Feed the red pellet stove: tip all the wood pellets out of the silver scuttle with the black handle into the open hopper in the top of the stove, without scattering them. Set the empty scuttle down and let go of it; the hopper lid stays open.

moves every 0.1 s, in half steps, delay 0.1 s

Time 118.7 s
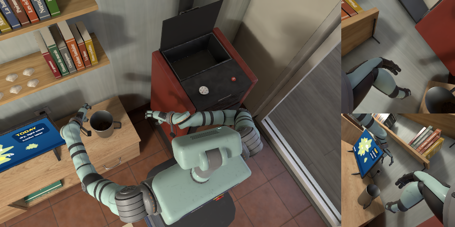C565 R499826387462592512418461541050t512508604i520570605m505571605e608798379 L413841399511592537490538408050t513492604i520430605m505429605e438799299

R501548499e499558486 L500546500e497546503
R501540499e501554490 L503540500e497546500
R501534499e498550493 L503534497e496544499
R503534497e498548496 L501532499e494542498
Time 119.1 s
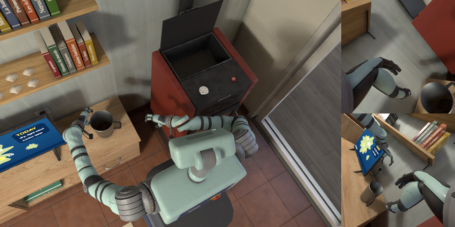C565 R498837387462592512418461541050t512508604i520570605m505571605e608811376 L413852400511592537490538408050t513492604i520430605m505429605e438810299

R501536499e498550496 L501534499499500501500e493544499
R500538500e497552495 L501538499e494546500
R501536499e498550496 L501536499e494546498
R501538499e498550496 L501538499e494546498
